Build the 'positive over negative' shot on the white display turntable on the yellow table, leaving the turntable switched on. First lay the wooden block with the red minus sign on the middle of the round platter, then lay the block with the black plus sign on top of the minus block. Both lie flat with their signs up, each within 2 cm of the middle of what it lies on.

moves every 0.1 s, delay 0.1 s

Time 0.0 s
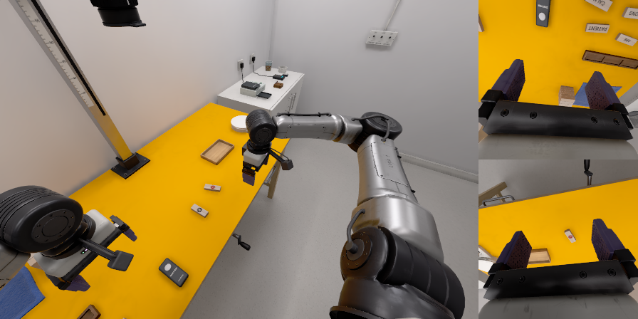C544 R515611348500600500449500414094e597573350 L431601279500600500449500414094e410565201

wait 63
B500496505
B500489513
B500480523
B499471532
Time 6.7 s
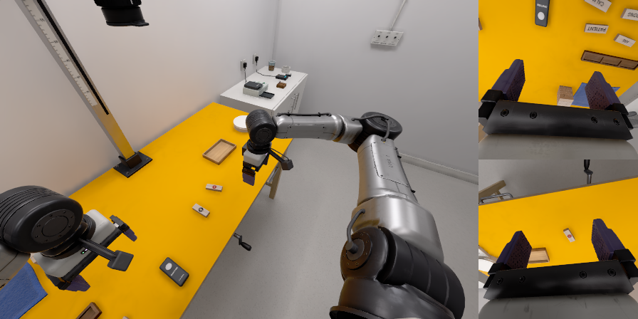C545 R515611348500600500450500414094e597573350 L431601279500600500449500414094e410565202

B498463540
B497456548
B496449555
B493443562
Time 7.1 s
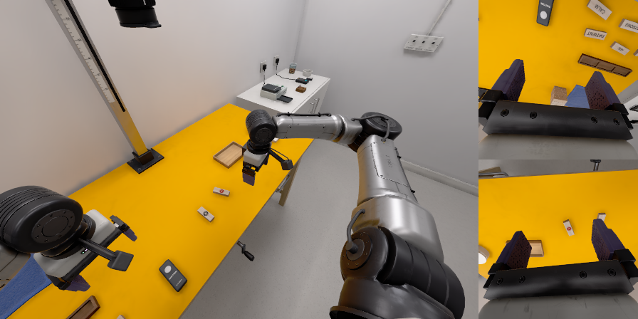C545 R513612349500600500451500413094e595574351 L430602278500600500451500413094e410566200

B489438567
B485435570
B481433573
B477433574
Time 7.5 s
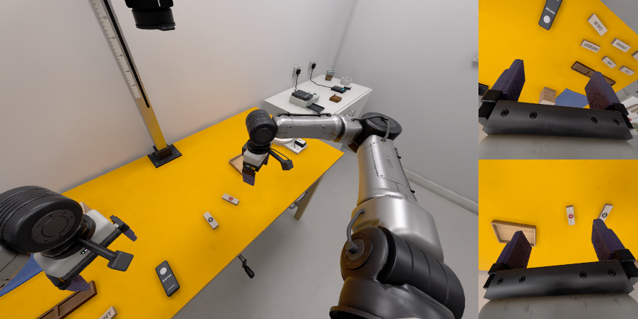C545 R514614347500600500450500413094e595576351 L430604278500600500450500414094e410567200

B473433575
B470436573
B468441571
B467446567
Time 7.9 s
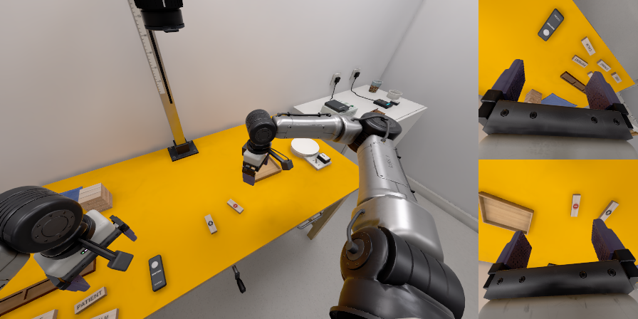C544 R512613343500600500451500413094e594575344 L429603273500600500451500413094e406567196

B467451563
B468457557
B470465550
B474472542
